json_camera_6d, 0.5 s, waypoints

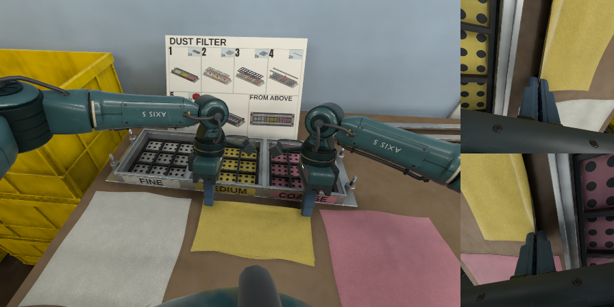R 173 128 512, -4 92 39, 12 -38 92, 2. L -49 108 530, -4 92 39, -12 38 -92, 2. Base. Head 6 43. Camera 464, 0 -73 -68
{"right": {"position": [0.173, 0.128, 0.512], "rotation": [-0.992, -0.085, 0.094, 0.119, -0.379, 0.918], "gripper": 0.002}, "left": {"position": [-0.049, 0.108, 0.530], "rotation": [0.991, 0.086, -0.098, -0.124, 0.379, -0.917], "gripper": 0.002}, "base": [0.000, 0.000, 0.000], "head": [0.099, 0.751]}

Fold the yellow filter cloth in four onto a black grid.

{"right": {"position": [0.173, 0.127, 0.511], "rotation": [-0.992, -0.085, 0.095, 0.120, -0.379, 0.918], "gripper": 0.017}, "left": {"position": [-0.049, 0.108, 0.530], "rotation": [0.991, 0.087, -0.098, -0.124, 0.379, -0.917], "gripper": 0.017}, "base": [0.000, 0.000, 0.000], "head": [0.098, 0.751]}
